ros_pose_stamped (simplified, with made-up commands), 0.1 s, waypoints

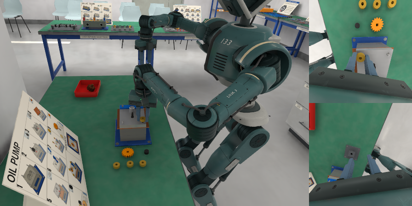R 396 -279 223, 0 0 -100, -87 -49 0, 40. L 447 111 117, 1 0 -100, 96 -26 1, 24. Base. Camera 526 830 638, -15 -84 -52, -99 14 4
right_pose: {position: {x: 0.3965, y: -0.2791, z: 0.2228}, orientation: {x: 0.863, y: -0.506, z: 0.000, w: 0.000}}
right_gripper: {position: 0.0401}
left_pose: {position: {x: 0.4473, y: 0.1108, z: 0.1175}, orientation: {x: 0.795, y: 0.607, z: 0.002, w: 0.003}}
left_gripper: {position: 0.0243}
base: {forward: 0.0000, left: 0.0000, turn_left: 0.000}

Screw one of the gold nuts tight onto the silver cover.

right_pose: {position: {x: 0.3964, y: -0.2791, z: 0.2227}, orientation: {x: 0.862, y: -0.507, z: 0.001, w: -0.002}}
left_pose: {position: {x: 0.4473, y: 0.1107, z: 0.1141}, orientation: {x: 0.799, y: 0.601, z: 0.002, w: 0.004}}
left_gripper: {position: 0.0000}
base: {forward: 0.0002, left: 0.0001, turn_left: 0.000}
